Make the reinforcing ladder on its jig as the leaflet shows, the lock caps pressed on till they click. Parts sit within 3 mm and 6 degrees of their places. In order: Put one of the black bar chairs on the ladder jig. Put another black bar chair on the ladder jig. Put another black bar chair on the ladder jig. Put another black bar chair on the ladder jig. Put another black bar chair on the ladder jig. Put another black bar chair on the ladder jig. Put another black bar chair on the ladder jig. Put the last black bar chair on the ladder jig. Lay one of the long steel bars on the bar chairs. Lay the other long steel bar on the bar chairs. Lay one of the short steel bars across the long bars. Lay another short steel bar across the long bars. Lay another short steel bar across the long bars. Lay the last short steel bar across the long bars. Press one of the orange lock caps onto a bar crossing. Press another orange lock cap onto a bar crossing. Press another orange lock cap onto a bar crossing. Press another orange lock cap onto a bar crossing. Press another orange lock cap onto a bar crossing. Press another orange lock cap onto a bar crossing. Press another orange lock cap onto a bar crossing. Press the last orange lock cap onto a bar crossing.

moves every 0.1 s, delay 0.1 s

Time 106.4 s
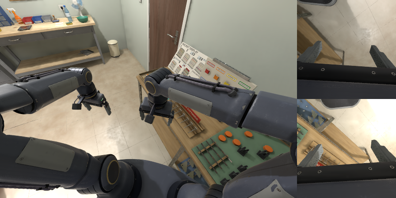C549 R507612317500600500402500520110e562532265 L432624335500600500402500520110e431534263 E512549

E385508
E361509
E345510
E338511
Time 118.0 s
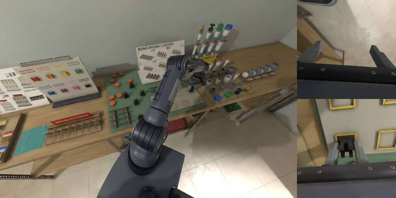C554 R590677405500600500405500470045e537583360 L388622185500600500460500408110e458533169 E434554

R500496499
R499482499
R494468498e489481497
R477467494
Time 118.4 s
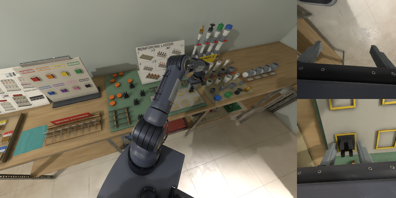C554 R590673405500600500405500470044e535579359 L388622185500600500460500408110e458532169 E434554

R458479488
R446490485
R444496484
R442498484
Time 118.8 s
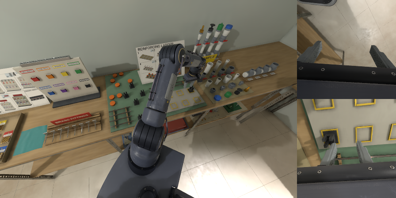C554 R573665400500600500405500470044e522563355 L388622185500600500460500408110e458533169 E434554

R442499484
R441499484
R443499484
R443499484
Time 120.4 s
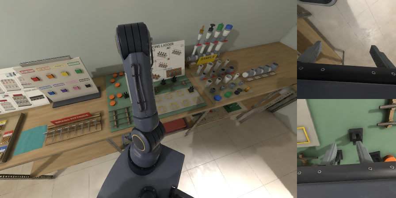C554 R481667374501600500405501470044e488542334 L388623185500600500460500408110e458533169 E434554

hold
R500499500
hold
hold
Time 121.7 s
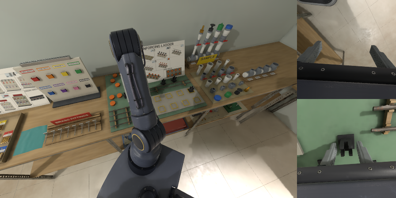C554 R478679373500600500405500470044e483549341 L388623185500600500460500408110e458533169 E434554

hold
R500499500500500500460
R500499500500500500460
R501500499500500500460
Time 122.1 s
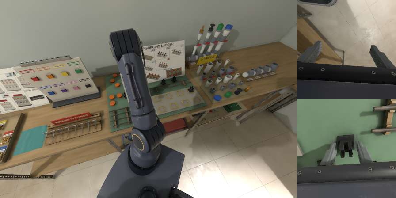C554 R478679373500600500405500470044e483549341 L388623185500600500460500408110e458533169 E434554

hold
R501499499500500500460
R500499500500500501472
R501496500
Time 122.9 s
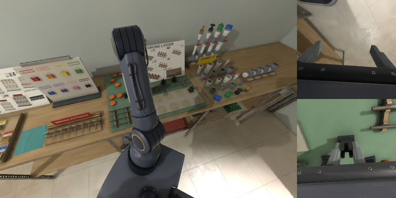C554 R481669374500600500405500470024e489543334 L388623185500600500460500408110e458533169 E434554

R548477502502500499500
R555490503502500499500
R557497503
R559499502501500499500
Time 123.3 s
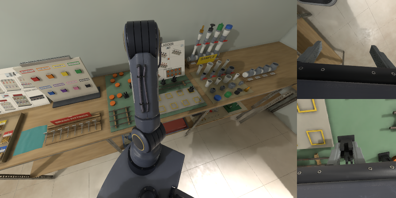C554 R502662375501600503405501470024e500539330 L388622185500600500460500408110e458533169 E434554

R558500502502500498500
R559500503
R558500503502500499500
R557500503502500499500
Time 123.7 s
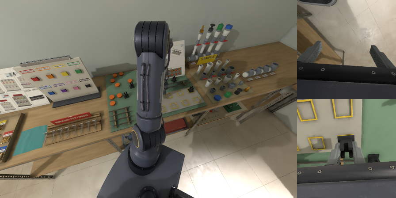C554 R526663377502600505405503470024e506540333 L388622185500600500460500408110e458533169 E434554

R558499502
R558499502502500499500
R558499503502500499500
R557500503502500498500
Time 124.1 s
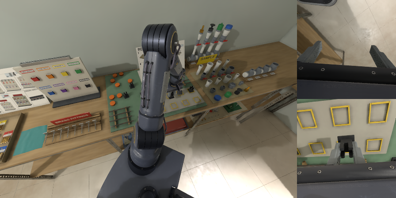C554 R550662378503600507405505470024e512544338 L388622185500600500460500408110e458533169 E434554

R557500502
R557500502502500499500
R558502502502500499500
R557505502502500499500
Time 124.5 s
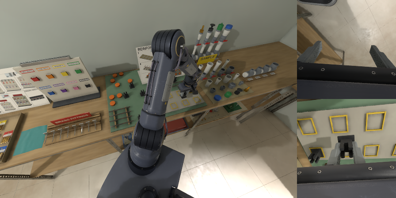C554 R573663380504599509405507470024e521552345 L388622185500600500460500408110e458533169 E434554

R555511503502500498500
R553517503502500498500
R542519502502500499500
R532518500
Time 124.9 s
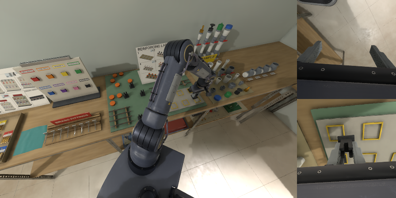C554 R594669381506599511405509470024e534563350 L388622185500600500460500408110e458533169 E434554

R516510500
R505503500501500499500
hold
hold
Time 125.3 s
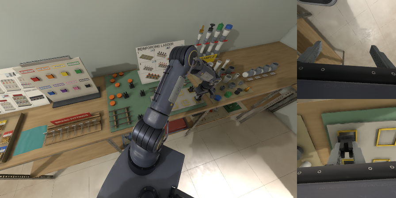C554 R598672381506599513405510470024e537566351 L388622185500600500460500408110e458533169 E434554

hold
hold
R500503499
R500507499
R500508499
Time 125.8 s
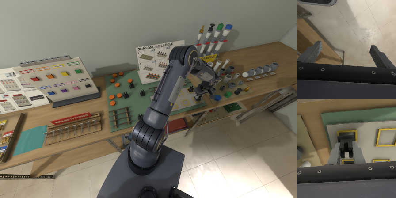C554 R598674381506599512405510470024e537567351 L388622185500600500460500408110e458533169 E434554

R500505499
R499503497499500501500
R499502497497500502500
R500503499493500504500
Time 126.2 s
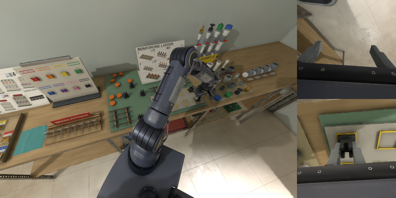C554 R598676381505599511405508470024e538569352 L388622185500600500460500408110e458533169 E434554

R501504501490500505500
R501503500492500504500
hold
hold
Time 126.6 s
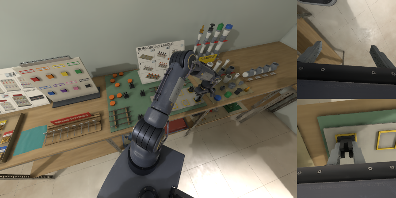C554 R598677381500600500405500469024e539574355 L388622185500600500460500408110e458533169 E434554

hold
R499500499500500500520
hold
hold
hold
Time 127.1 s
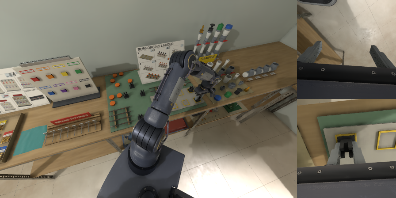C554 R598677381500600501405500470036e539574355 L388622185500600500460500408110e458533169 E434554

R500499500
hold
R499491502
R496477505501501500500
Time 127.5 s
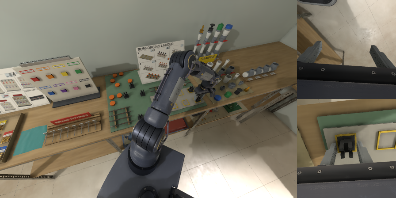C554 R598676381500600501405500470044e538574355 L388622185500600500460500408110e458533169 E434554

R489469516502501501500
R479473529503502501500e482489502
R472482541503502501500
R468491547504502501500
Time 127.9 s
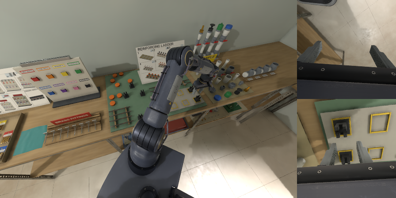C554 R590666392499600504404500472044e532569355 L388622185500600500460500408110e458533169 E434554

R468497548504502501500
R468500547504502501500
R468499547504502501500
R467500548504502501500
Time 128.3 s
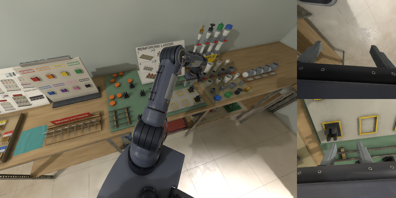C554 R577665412497600510403500475044e526572359 L388622185500600500460500408110e458533169 E434554

R468501547504502501500
R467504548504502501500
R471505543504502501500
R476506536504502501500
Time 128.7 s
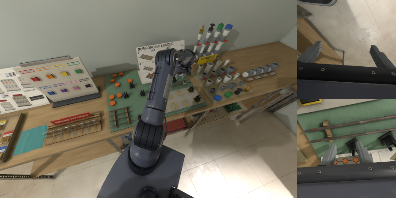C554 R564667431496599514403500478044e522580364 L388622185500600500460500408110e458533169 E434554

R484504524
R493502511
R499499501
hold
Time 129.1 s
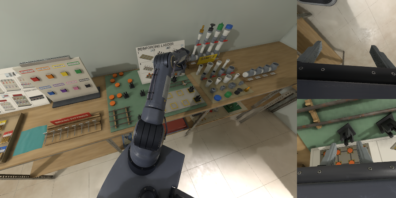C554 R559668437496599516402500479044e521584366 L388622185500600500460500408110e458533169 E434554

hold
hold
R500500499502492501500
R499502499504485502500
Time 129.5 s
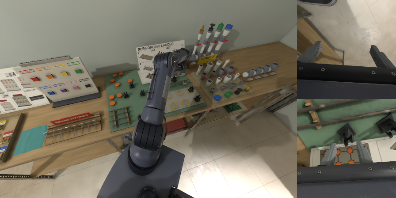C554 R559668437495598517403499475044e522584366 L388622185500600500460500408110e458533169 E434554

R500502498505482502500
R499502499505481502500
R499502499504481502500
R499503499504481502500
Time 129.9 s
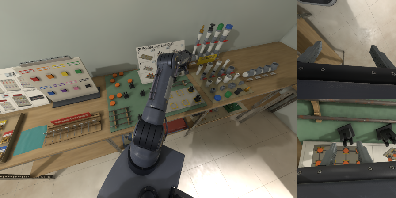C554 R559670438487597521413499450044e526584365 L388622185500600500460500408110e458533169 E434554

R499502498505481502500
R498503499505483502500
R499511499503489502500e505511502
R499518499
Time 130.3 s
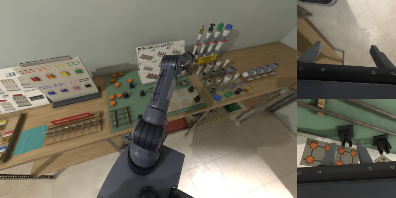C554 R558672438479595523427500432044e530586364 L388622185500600500460500408110e458533169 E434554

R500519498
R500514499
R501507499
hold
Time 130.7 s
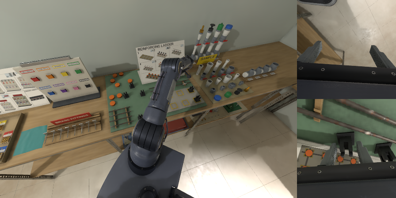C554 R558679437479595523427500431044e531590365 L388623185500600500460500408110e458533169 E434554

hold
R499499499500500500460
R499499499500500500460
R500499499500500500460
R500498499
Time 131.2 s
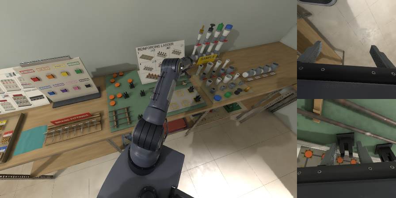C554 R558679437479595523427500431044e531590365 L388623185500600500460500408110e458533169 E434554

hold
R500499499500500500468
R500499499
hold
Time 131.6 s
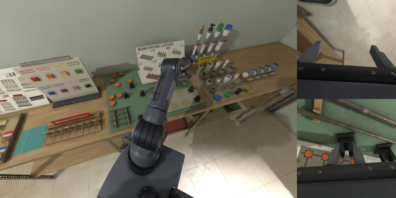C554 R558679437479595522427500431024e531590365 L388623185500600500460500408110e458533169 E434554

R500497498
R501486494
R502475487501501500500
R505473473502506499500
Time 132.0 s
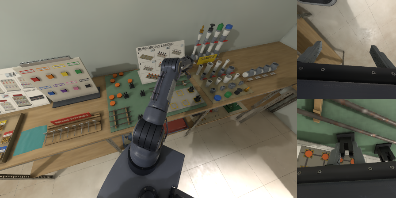C554 R559676436479595523427500431024e530585363 L388622185500600500460500408110e458532168 E434554

R507481459503512499500
R509490451504516499500
R509497450505517499500
R510503450505517499500
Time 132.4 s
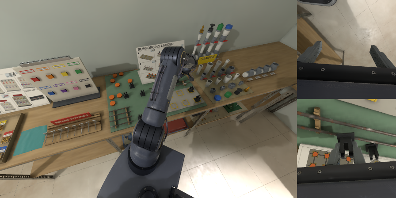C554 R562669420485594531417505445024e528566355 L388623185500600500460500408110e458533169 E434554

R510504450505518498500
R508505457504515499500
R506505465503512499500
R504504480501507499500
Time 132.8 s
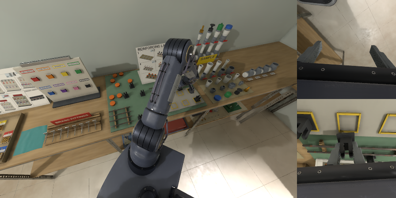C554 R566671401495591540406509467024e530557346 L388623185500600500460500408110e458533169 E434554

R501501493
hold
hold
R500503500
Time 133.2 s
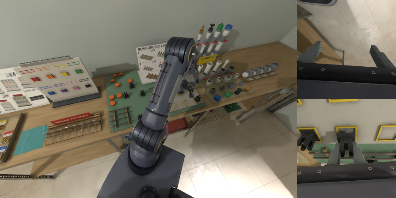C554 R566672398497591541405510470024e530556346 L388623185500600500460500408110e458533169 E434554

R500507499501500501500
R500508499
R500506499
R499504498498500500500
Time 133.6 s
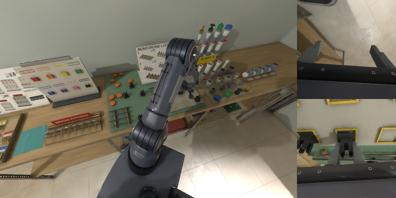C554 R566675398496591541405510471024e532558346 L388623185500600500460500408110e458533169 E434554

R499502497497500502500
R499503499493499504500
R501504501490500506500
R500504500491500504500
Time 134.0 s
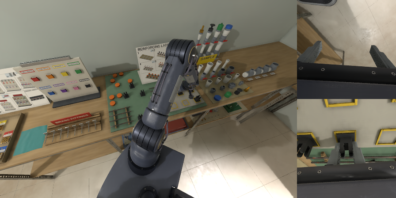C554 R566676398493593535405504469024e531561350 L388623185500600500460500408110e458533169 E434554

hold
hold
hold
R500499499500500500520
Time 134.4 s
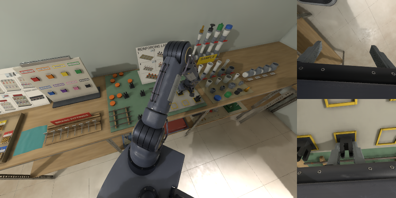C554 R566677398491595530405500470024e530562351 L388623185500600500460500408110e458533169 E434554

hold
hold
hold
hold
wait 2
